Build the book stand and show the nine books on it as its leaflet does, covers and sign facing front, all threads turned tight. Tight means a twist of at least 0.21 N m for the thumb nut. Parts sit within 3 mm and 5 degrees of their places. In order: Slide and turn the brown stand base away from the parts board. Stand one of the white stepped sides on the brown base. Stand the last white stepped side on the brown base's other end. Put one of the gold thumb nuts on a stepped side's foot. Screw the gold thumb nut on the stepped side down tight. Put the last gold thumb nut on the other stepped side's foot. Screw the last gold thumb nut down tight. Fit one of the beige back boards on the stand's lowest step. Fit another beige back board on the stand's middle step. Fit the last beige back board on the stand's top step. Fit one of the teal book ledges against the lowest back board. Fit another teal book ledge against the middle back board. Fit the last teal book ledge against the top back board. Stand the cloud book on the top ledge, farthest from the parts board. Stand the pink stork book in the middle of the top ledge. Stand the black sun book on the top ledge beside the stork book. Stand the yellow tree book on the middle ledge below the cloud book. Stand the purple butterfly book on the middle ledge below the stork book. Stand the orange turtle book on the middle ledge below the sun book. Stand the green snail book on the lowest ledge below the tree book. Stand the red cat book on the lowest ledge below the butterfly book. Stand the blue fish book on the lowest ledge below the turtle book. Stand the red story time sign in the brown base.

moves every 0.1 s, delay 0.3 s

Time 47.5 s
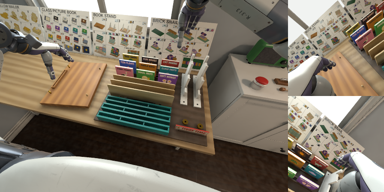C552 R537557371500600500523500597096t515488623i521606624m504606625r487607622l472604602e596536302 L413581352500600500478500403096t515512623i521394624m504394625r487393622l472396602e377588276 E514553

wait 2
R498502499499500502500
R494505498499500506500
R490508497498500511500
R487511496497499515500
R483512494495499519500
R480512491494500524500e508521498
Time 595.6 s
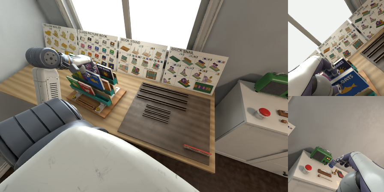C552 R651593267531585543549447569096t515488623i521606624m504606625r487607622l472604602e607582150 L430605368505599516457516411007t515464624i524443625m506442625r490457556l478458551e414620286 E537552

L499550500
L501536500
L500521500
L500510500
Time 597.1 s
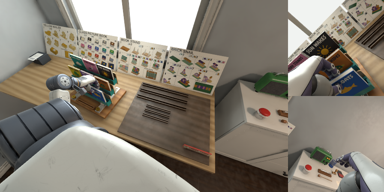C552 R651593267531585543549447569096t515488623i521606624m504606625r487607622l472604602e607582150 L426636369504599516456516412007t515464624i524443625m506442625r490457556l478458551e424627270 E537552

L502501504501499500500
L502501503
L501503502
L501504501t503482493i498511496
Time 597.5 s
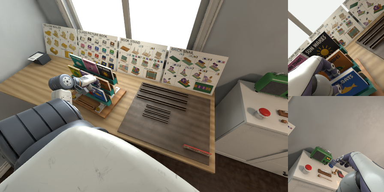C552 R651593267531585543549447569096t515488623i521606624m504606625r487607622l472604602e607582150 L427637371504599517457516411007t515464624i524443625m506442625r490457556l478458551e425628271 E537552

L501504500
L501503500
L501502499
L501501499
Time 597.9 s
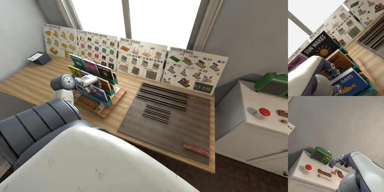C552 R651593267531585543549447569096t515488623i521606624m504606625r487607622l472604602e607582150 L427638372503598517458517411007t515464624i524443625m506442625r490457556l478458551e426628271 E537552

L501501499
L501501499
L500503500
L499504501499500499500
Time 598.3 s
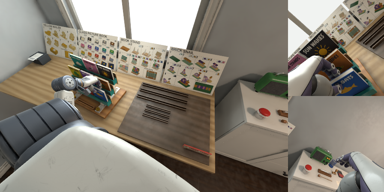C552 R651593267531585543549447569096t515488623i521606624m504606625r487607622l472604602e607582150 L427639372503598517458517411007t515465624i524443625m506442625r490457556l478458551e426629270 E537552

L498505501499500498500
L498505501
L498506501500500498500
L498506501
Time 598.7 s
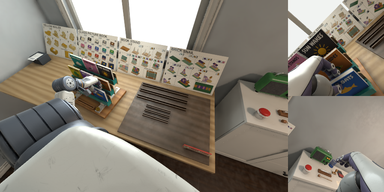C552 R651593267531585543549447569096t515488623i521606624m504606625r487607622l472604602e607582150 L427640372504598517458517411007t515465624i524443625m506442625r490457556l478458551e426629270 E537552

L498505501499500499500
L499505501499500499500
L500505501
L500506500
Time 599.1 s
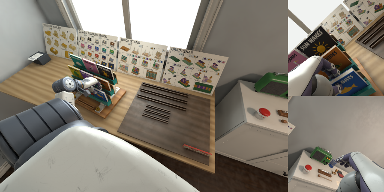C552 R651593267531585543549447569096t515488623i521606624m504606625r487607622l472604602e607582150 L427643372506598516458518411007t515465624i524443625m506442625r490457556l478458551e427629270 E537552

hold
hold
hold
hold
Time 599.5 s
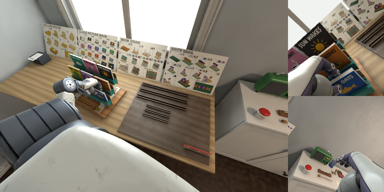C552 R651593267531585543549447569096t515488623i521606624m504606625r487607622l472604602e607582150 L427645373507599516458517411007t515465624i524443625m506442625r490457556l478458551e427629270 E537552

hold
Lt503485495i497509497m500506497
L499501499t501494498i499503499m500502499
Lt500501500i500499500m500499500
L499500498t500503500i501497500m500497500
Lt500505500i501495500m500495500
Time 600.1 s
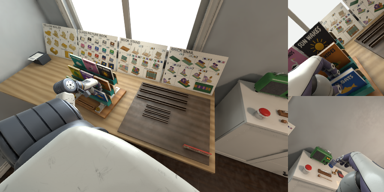C552 R651593267531585543549447569096t515488623i521606624m504606625r487607622l472604602e607582150 L426645372507599516458517411007t515465624i524443626m506442625r490457556l478458551e427629270 E537552

Lt500505500i500493500m500495500r500502503l500501503
Lt501503500i499496500r500502506
Lr500502506l501503504
Lr500500502l501501504
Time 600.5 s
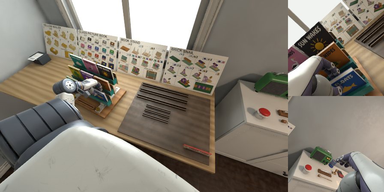C552 R651593267531585543549447569096t515488623i521606624m504606625r487607622l472604602e607582150 L426645372507599516458517411016t514469624i525439626m506438625r490458556l478459551e427629269 E537552

Lr500500502l501501504
Lr500500502l500499503
L500495500r500501503l500500502e501501503
L500484500r500500502e498500506
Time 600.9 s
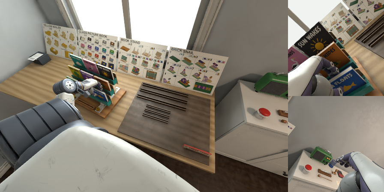C552 R651593267531585543549447569096t515488623i521606624m504606625r487607622l472604602e607582150 L426645372507599516458517411021t515471624i524436626m506435625r490460562l479461557e427629269 E537552

L500471500r500500502e493497510
L500459500e487493514
L502450501t500501500i500499500m500499500e484491520
L505445502e482489526
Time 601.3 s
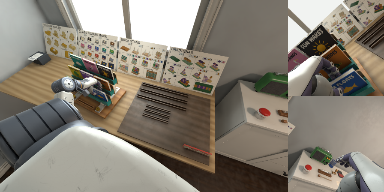C552 R651593267531585543549447569096t515488623i521606624m504606625r487607622l472604602e607582150 L426641372507599516458517411021t515471624i524436626m506435625r490460565l479461559e427629270 E537552

L515446504e485489531
L527450507
L541463509
L550476510500499500500
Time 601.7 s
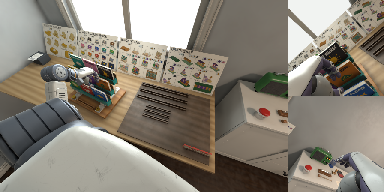C552 R651593267531585543549447569096t515488623i521606624m504606625r487607622l472604602e607582150 L428621372507598516458517411022t515472624i524435626m506435625r490460566l479461559e421626277 E537552

L557490509
L559500506500499499500
L559507504500499499500
L559512502e526509509
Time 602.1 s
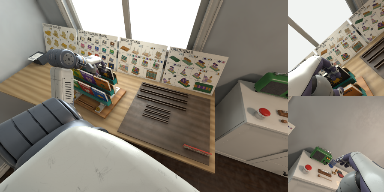C552 R651593267531585543549447569096t515488623i521606624m504606625r487607622l472604602e607582150 L444608376507599516459517410023t515472624i524435626m506434625r490460566l479461559e419622290 E537552

L558515499501499500500
L558516496
L558516492
L558516489500499499500
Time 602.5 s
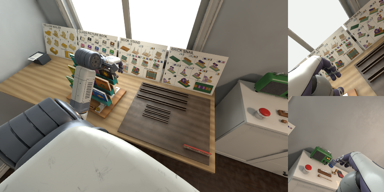C552 R651593267531585543549447569096t515488623i521606624m504606625r487607622l472604602e607582150 L468611378507599515460517410023t515472624i524435626m506434625r490460566l479461559e426624297 E537552

L556515486
L555516483500499499500
L554516480501499500500
L553516477
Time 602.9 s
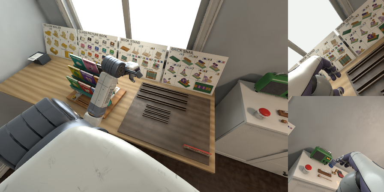C552 R651593267531585543549447569096t515488623i521606624m504606625r487607622l472604602e607582150 L491618375507598516462517409023t515472624i524435626m506434625r490460566l479461559e438628297 E537552

L552516474500499500500e525506491
L550516471e517503496
L548516469500499500500e509500502
L546516466e509499505
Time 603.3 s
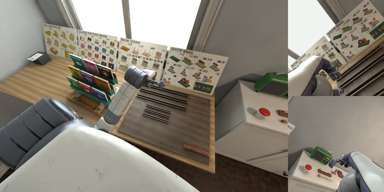C552 R651593267531585543549447569096t515488623i521606624m504606625r487607622l472604602e607582150 L512624367507598517463518409023t515472624i524435626m506434625r490460566l479461559e450632294 E537552

L545517463500499499500e511499505
L543516461500499499500e512498508
L542515460e513496514
L540516458500499500500e516495515
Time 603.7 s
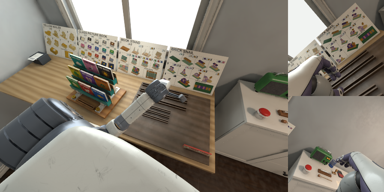C552 R651593267531585543549447569096t515488623i521606624m504606625r487607622l472604602e607582150 L532630354506598517464518408023t515472624i524435626m506434625r490460566l479461559e456632294 E537552

L537517457e522498502
L535516456e527502486
L535516453499499500500e529504476
L534516452e529504473
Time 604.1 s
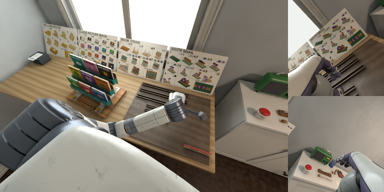C552 R651593267531585543549447569096t515488623i521606624m504606625r487607622l472604602e607582150 L548636339506598518466519408023t515472624i524435626m506434625r490460566l479461559e461631299 E537552

L532516451e527503472
L530517451e525500480
L528520452e524495496
L526527454500499499500e524492507
